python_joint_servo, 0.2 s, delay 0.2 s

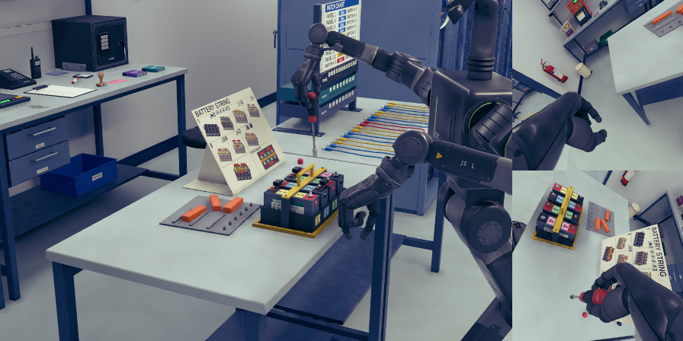R joints 124 90 -103 72 99 -98 -51, 316 -626 262, -25 -18 -95, 77 55 -31, 24, tips 17 27 125, 22 65 128, 2 67 129, -9 40 64, -21 39 58. L joints 134 96 -127 128 76 -65 26, 364 370 202, 0 0 -100, -99 17 0, 6, tips 16 -32 124, 16 -62 126, 6 -43 74, -10 -40 66, -22 -39 59. Torso joints 374. Base. Camera 671 1721 792, -7 -95 -31, -100 7 0
right.servo_j([2.159, 1.568, -1.804, 1.264, 1.730, -1.705, -0.883])
right.gripper.move(0.024)
right.move_thumb(0.017, 0.027, 0.125)
right.move_index(0.022, 0.065, 0.128)
right.move_middle(0.002, 0.067, 0.129)
right.move_ring(-0.009, 0.040, 0.064)
right.move_little(-0.021, 0.039, 0.058)
left.servo_j([2.342, 1.681, -2.212, 2.233, 1.319, -1.127, 0.457])
left.gripper.move(0.006)
left.move_thumb(0.016, -0.032, 0.124)
left.move_index(0.016, -0.062, 0.126)
left.move_middle(0.006, -0.043, 0.074)
left.move_ring(-0.010, -0.040, 0.066)
left.move_little(-0.022, -0.039, 0.059)
torso.move(0.374)
base.move(0.000, 0.000, 0.000)

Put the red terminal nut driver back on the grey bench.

right.servo_j([2.160, 1.569, -1.802, 1.269, 1.728, -1.706, -0.878])
right.gripper.move(0.009)
right.move_thumb(0.017, 0.044, 0.121)
right.move_index(0.021, 0.056, 0.125)
right.move_middle(0.003, 0.058, 0.127)
left.servo_j([2.341, 1.682, -2.213, 2.230, 1.321, -1.126, 0.452])
left.move_thumb(0.015, -0.032, 0.124)
left.move_little(-0.021, -0.039, 0.059)
base.move(-0.017, -0.058, 0.187)
